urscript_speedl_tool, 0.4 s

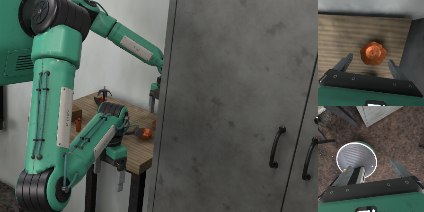R -78 766 1268, 0 100 0, 63 0 -77, 110. L 88 758 1777, 0 100 0, 74 0 -67, 103. Camera 819, 4 38 93, 99 -10 0

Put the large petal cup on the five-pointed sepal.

speedl(in_tool([0.000, 0.001, 0.000, 0.00, 0.00, 0.00]), a=5) # right
rq_move(0) # right
speedl(in_tool([0.003, 0.005, 0.020, -0.01, 0.00, 0.00]), a=5) # left
rq_move(15) # left
